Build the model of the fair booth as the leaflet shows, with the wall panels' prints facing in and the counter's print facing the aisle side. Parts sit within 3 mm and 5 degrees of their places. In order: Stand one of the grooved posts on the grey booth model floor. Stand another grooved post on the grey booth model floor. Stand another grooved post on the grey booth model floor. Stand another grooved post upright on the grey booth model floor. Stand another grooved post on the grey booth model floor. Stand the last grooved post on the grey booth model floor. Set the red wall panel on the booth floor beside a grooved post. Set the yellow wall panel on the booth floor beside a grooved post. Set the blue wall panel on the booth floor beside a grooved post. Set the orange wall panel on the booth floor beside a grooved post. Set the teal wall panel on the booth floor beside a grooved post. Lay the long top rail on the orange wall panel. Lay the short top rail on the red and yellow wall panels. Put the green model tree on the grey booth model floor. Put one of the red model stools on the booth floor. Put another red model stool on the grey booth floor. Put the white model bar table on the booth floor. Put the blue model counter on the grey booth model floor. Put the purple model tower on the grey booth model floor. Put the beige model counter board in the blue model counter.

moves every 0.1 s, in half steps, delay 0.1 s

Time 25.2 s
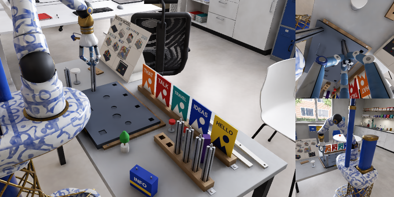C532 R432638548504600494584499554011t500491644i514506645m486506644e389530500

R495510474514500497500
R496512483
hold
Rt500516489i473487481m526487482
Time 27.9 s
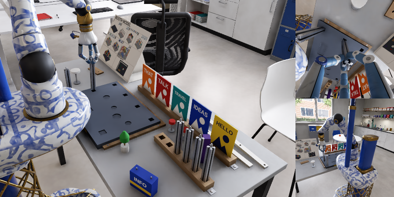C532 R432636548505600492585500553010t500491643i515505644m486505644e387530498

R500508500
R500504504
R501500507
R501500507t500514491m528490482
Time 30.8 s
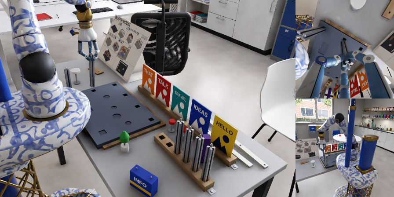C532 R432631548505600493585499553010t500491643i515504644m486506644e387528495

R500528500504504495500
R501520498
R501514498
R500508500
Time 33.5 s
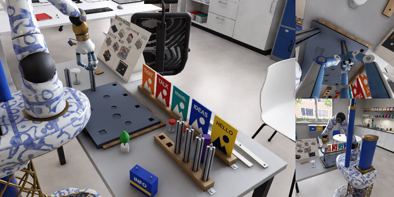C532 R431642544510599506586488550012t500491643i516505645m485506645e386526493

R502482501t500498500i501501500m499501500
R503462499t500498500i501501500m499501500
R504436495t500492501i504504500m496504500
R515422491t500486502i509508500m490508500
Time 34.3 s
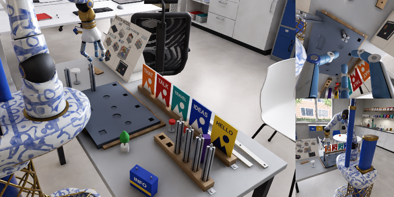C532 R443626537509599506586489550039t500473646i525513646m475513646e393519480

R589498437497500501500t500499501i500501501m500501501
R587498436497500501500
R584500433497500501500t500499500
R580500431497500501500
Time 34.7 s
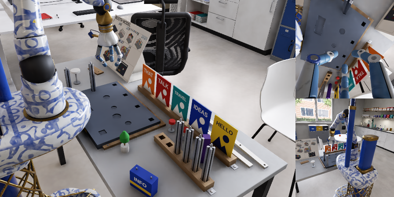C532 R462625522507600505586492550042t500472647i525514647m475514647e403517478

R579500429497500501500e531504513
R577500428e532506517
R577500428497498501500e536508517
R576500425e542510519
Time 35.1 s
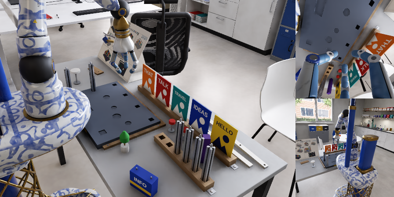C532 R479625506505600504586494551042t500471646i525514647m475514647e411518480

R573502422
R571502421497500501500
R569500418
R565500416
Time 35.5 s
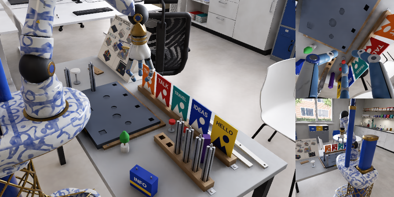C532 R495625489503600503586496551042t500471646i525514647m475514647e422520484

R562500413496500498500
R562500413496500500500e562524506
R561502415497500501500e564526503
R560502412e567526491
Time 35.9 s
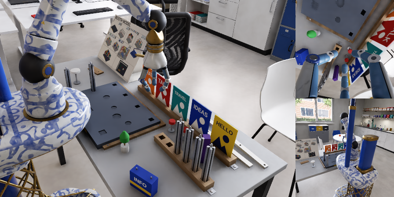C532 R509625470502600502586498552042t500471646i525514647m475514647e435524484

R557502409497498501500
R553502407
R553502409497500501500
R549504412
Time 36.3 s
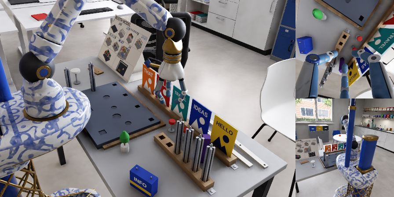C532 R521626450500600501585500552042t500471646i525514647m475514647e451531480

R542508424498500499500e555532473
R530512443
R517514468498500499500
R507512488
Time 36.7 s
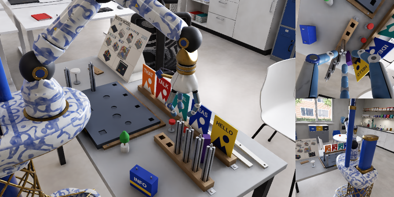C532 R530628435499600500585501552042t500471646i525514647m475514647e463538474

R501506498
hold
hold
hold
hold
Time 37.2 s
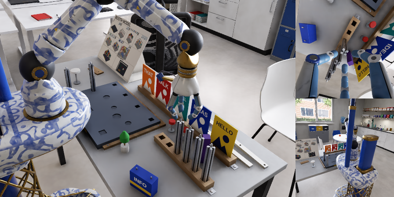C532 R530629434499600499585501552042t500471646i525514647m475514647e465539473

hold
R500516500t500502501i497498500m503498500
R500534500t500504501i495497500m505497500
R502544501500498500500t500505500i495497500
R500546500t500506500i495497500m505497500
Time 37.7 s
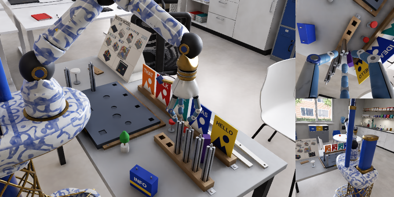C532 R530633434499600499585501553037t500473647i523513647m477513647e466540473

R500534500t500506500i495497500m505497500
R500520500t500506500i495497500m505497500
R500508500t500506500i495497500m505497500
Rt500506500i494497500m505497500
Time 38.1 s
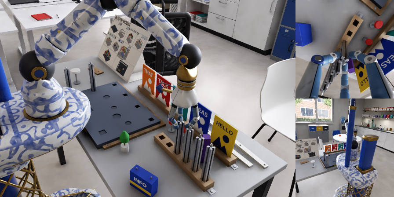C532 R530641434499600499585501553024t500480647i517510647m483510647e469543473

Rt500505497i492496496m507496496
Rt500514493i481489488m518490489
Rt500521487i471484478m528484479
Rt500523486i470484477m530484478
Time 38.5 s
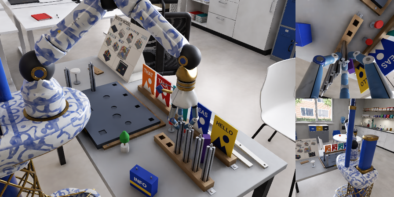C532 R530641434499600499585501553019t500483646i515508647m484508647e469543473

Rt500519489m530486479
Rt500513492i470489480m530490480
hold
Ri470490480m530491480
Rm531491480
R499498502
Ri470491480m530492480
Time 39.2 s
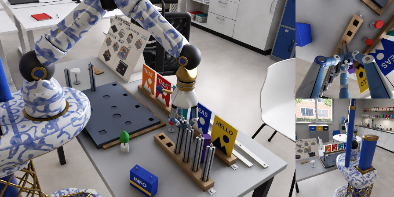C532 R530641434499600499585501553011t500490643i514504645m485504645e469543473

R500498500
Rt500512493
hold
R500488500t500511494i469492480m531493480
R500472500
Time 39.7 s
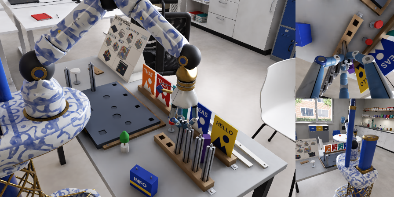C532 R530641434499600499585501553011t500490643i514505645m486505645e468543473

R497452503e482486506
R494434508t500510494i469492479
R483440530
R465464563t500509495i468492479m532493479
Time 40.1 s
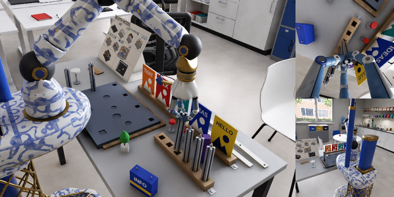C532 R530631435500600499585501553011t500490643i514505645m486505645e464539474

R452486584498500499500
R447496593e437470543
R447500593t500508496m532494479
R449500592499500502500
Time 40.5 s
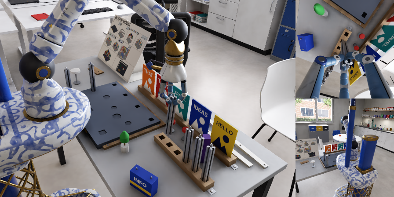C532 R520626452501600499585500553011t500490643i514505645m486505645e451531481

R447500593497500501500i467493479m533494479
R447500593t500507496i467493478e441486528
R448500593
R449500592499500502500
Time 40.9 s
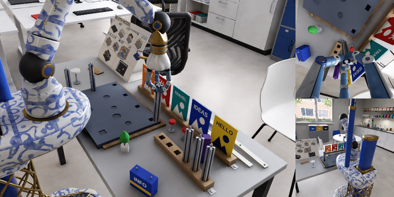C532 R509627472501600497585501553011t500490643i514505645m486505645e437527488

R449500592t500506497m533494478
R447500593500498500500i467494478e450496521
R449500592t500505497
R449500592500500500500
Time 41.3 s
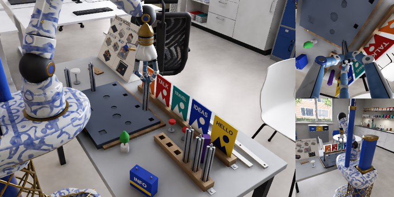C532 R498627493502600496584501554011t500490643i514505645m486506645e425525492

R447500591497500501500i466494478m534495478
R447500593t500504498
R449500592500500500500i466494477e463512526
R450502590500500500500e462516530
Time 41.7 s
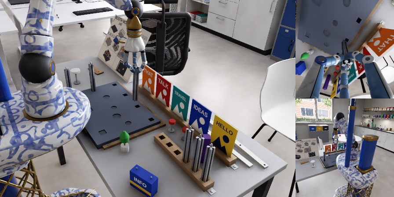C532 R486627513502600494584502554011t500490643i514505645m486506645e416526496

R449502592i466495477e466518529
R447500591500500500500
R447500591
R449500592500500500500
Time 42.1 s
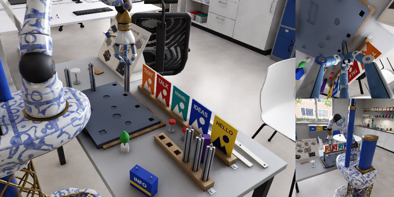C532 R475627533503600493584501554011t500490643i514505645m486506645e408530503

R449502592
R449502592500498500500e474534537
R454502580
R462506566500500500500
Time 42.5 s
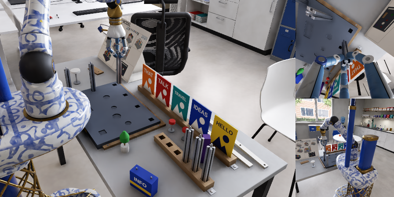C532 R464628554503600492584502554011t500490643i514505645m486506645e403536511

R476510542t500503499
R490512520
R498508506
Rm534495477
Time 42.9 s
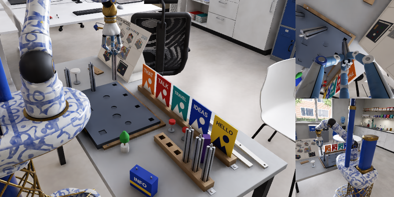C532 R458630564503600492584502554011t500490644i514505645m486506645e401541515

hold
Ri465494477
hold
hold
R501514498
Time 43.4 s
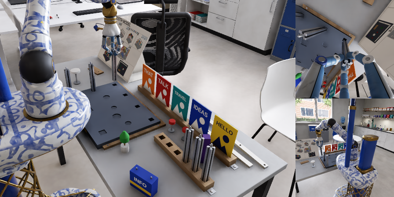C532 R458630564503600492584501554011t500490644i514505645m486506645e401541515

R501530498499502502500
R501530498
R500520500
R500512500
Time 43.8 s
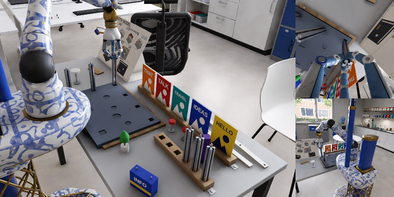C532 R458636564502600492585502553011t500490644i514505645m486506645e402543517

R500508500
R501504503
R502500505
R501500507
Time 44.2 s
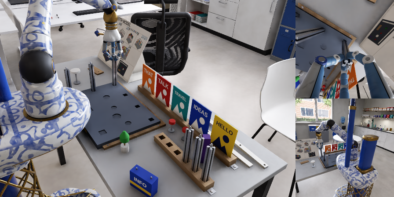C532 R458637564503600492585502553011t500490644i514505645m486506645e402544518

R501500507
R500502504
R500504500
R498504488507500499500
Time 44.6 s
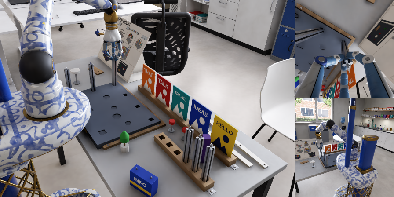C532 R458638566503600491585502553011t500490644i514505645m486506645e402545518

R496502479512500498500
R494500474514500497500t500502499i465494476e485472472
R495502476514500497500
R496502483
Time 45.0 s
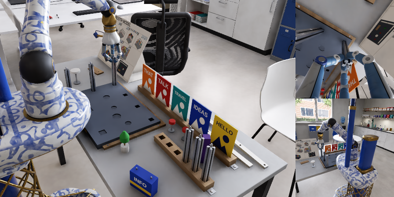C532 R457639561504600500585497553011t500490644i514505645m486506645e400541514

R499498493503500499500
R500498500
hold
Rm534494477
hold
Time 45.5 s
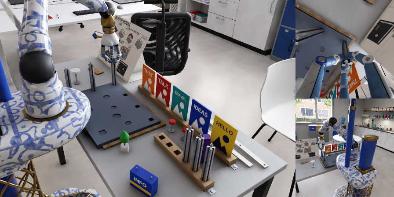C532 R457639560504600503585495553011t500490644i514505645m486506645e400538512

R501504498
R501514498
R500514500
R500506500
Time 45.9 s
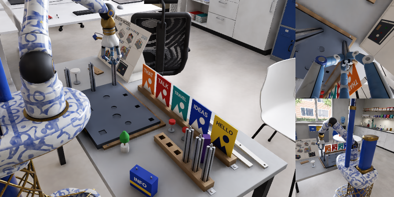C532 R457641560504600503585495553011t500490644i514505645m486506645e400539512

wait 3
Rt500501500i481495490m519495490
Rt500499500i499500500m501500500
R500500500i501501500m499501500
R500498500t500499500
R498484499t500498500i501502500m499502500
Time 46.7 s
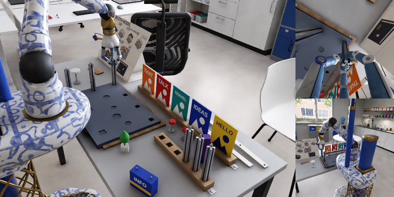C532 R457641560505600503585495553014t500488644i516505646m484505646e400539513

R498466499t500497500i501502500m499502500
R506442492t500489501i507506500m493506500
R515430478t500486501i509508500m490508500
R530452449497500501500t500488502i507506501m493506501e509470469
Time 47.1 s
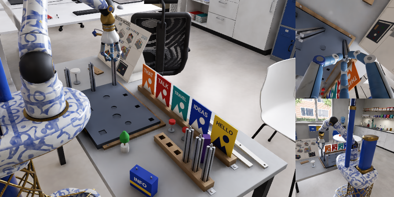C532 R457634559505600503585495553021t500484645i518508646m482508646e400535509

R545482423e517474470
R554496412t500497501e526476469
R554498410e530478469
R552500411e531480472
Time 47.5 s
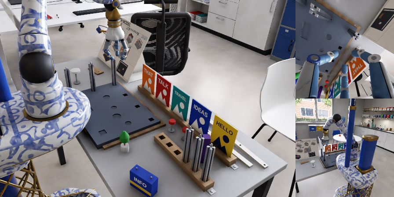C532 R466627545504600502585495553041t500472646i525514647m475514646e403529502

R552500411497500501500t500499500e531484476
R552500411e533486477
R552500411e533490479
R552500411
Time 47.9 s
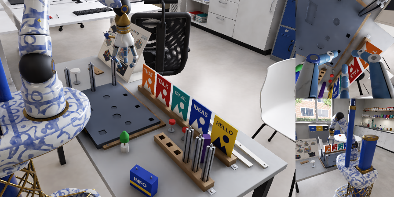C532 R477628525503600502585497553042t500471646i525514647m475514647e411525495

R554500412
R554500412497502501500
R551500413
R551500413e540504493
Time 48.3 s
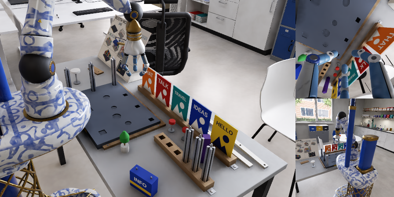C532 R489628505502600502585497553042t500471646i525514647m475514647e419523490

R554500410e544508494
R554500412497500501500e548510494
R552500411e551510491
R552500411e554512490
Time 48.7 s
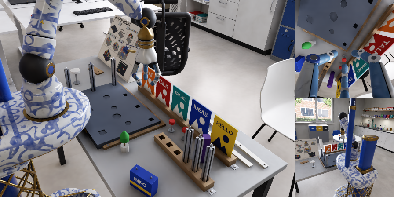C532 R501628485501600501585499553042t500471646i525514647m475514647e429525488

R552500411e557516489
R554500412
R554500412
R552500411498500499500
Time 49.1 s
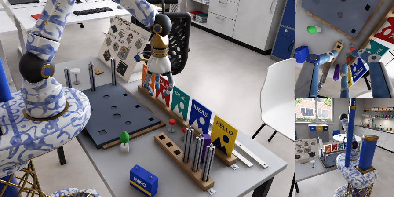C532 R512628465501600501585499553042t500471646i525514647m475514647e442528485

R552500411
R551500413498500499500e562532471
R552500411e563536468
R554500412500500500500e562536461
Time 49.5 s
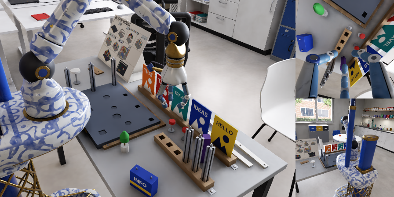C532 R524628446500600500585500553042t500471646i525514647m475514647e456534479

R550500417
R542504431
R530504448
R517506470498500499500
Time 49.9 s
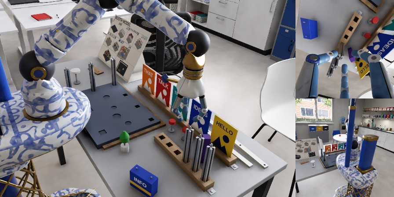C532 R534628428499600500585501553042t500471646i525514647m475514647e469542469

R508508486
hold
hold
hold
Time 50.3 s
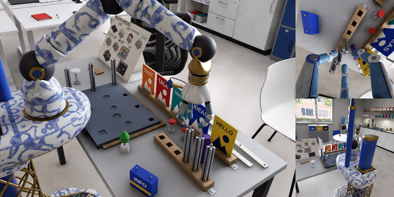C532 R537629423499600499585501553042t500471646i525514647m475514647e472545466

hold
hold
R500516500t500505500i495498500m504498500
R500532500
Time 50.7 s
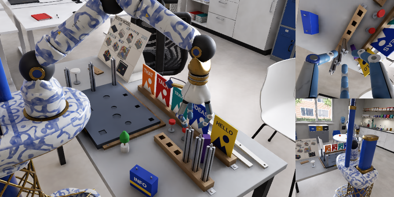C532 R537630423499600499585501553042t500471646i525514647m475514647e472544467

R500542500t500505500i495498500m504498500
R499544502501502498500t500505500i495497500m504498500
R499534502t500505500i495497500m504498500
R500520500t500505500i495497500m504498500
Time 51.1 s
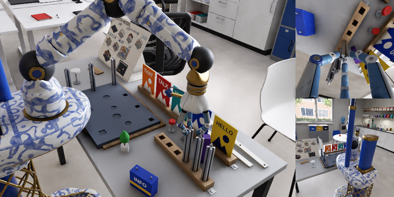C532 R537639424500600500585500552029t500478646i519511647m480512647e474547466

Rt500505500i495497500m504498500
R500502500t500505500i495497500m504498500
Rt500501500i498499499m501499500
Rt500508495i487493492m512493493
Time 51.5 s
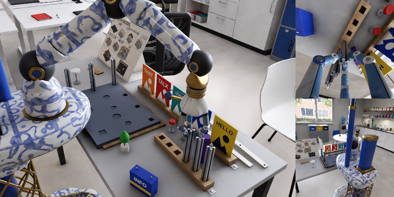C532 R537641424500600500585500552021t500483647i516509648m482510647e475548466

Rt500517490i476487484m523487485
Rt500523486i470484477m530483478
Rt500521488i471485479m529485480
Rt500515491m529489481
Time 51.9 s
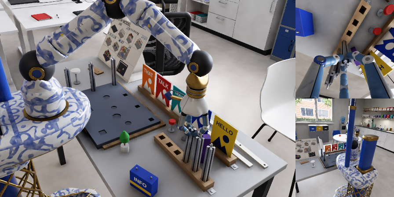C532 R537641424500600500585500552011t500490643i513505645m485504644e475548466

R500496500t500513493i471488480m529491482
R500482500m529492482e495498507
R498462499
R498444506
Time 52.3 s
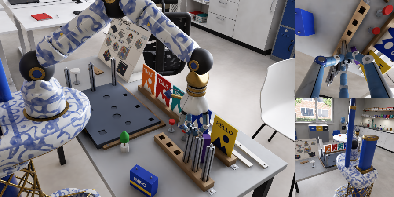C532 R537638424500600500585500552011t500490643i513505645m485504644e474548467

R493434512i471490480m530493481
R477450540497500501500
R459474572
R452490590498500499500e442464556
